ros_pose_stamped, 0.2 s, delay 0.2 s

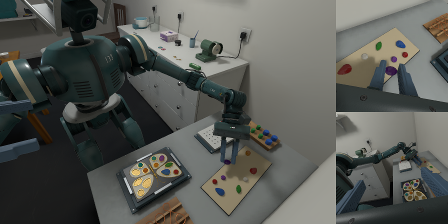R 389 -228 1127, 11 97 -19, 99 -12 -6, 110. L 618 185 856, 43 -58 -69, -81 -59 -1, 24. Base. Camera 727 -182 1339, -57 51 -64, 67 74 0
right_pose: {position: {x: 0.3888, y: -0.2283, z: 1.1267}, orientation: {x: -0.591, y: -0.498, z: -0.460, w: 0.437}}
right_gripper: {position: 0.1100}
left_pose: {position: {x: 0.6181, y: 0.1854, z: 0.8558}, orientation: {x: 0.818, y: -0.419, z: 0.354, w: 0.175}}
left_gripper: {position: 0.0237}
base: {forward: 0.0000, left: 0.0000, turn_left: 0.000}

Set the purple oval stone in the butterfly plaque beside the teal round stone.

right_pose: {position: {x: 0.3887, y: -0.2284, z: 1.1266}, orientation: {x: -0.591, y: -0.498, z: -0.460, w: 0.437}}
left_pose: {position: {x: 0.5591, y: 0.1043, z: 0.8716}, orientation: {x: 0.810, y: -0.433, z: 0.350, w: 0.184}}
left_gripper: {position: 0.0179}
base: {forward: -0.0002, left: 0.0000, turn_left: 0.000}
